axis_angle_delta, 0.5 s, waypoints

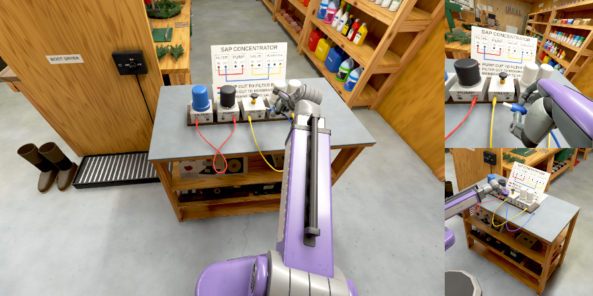R 653 -156 1039, 22 38 -90, 86 -50 0, 0, tips 18 35 105, 20 59 104, 7 32 69, -8 28 63, -17 31 56. Base. Camera 33 159 1583, 64 -11 -76, -16 -99 0

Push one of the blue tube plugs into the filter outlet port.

position: -0.1 0.0 0.0; gripper: 0.0; thumb: 0.0 0.8 -0.6; index: 0.0 -1.0 -0.6; middle: 0.0 0.0 0.0; ring: 0.0 0.0 -0.2; little: 0.1 0.0 0.1
base: 1.8 6.0 -2.8
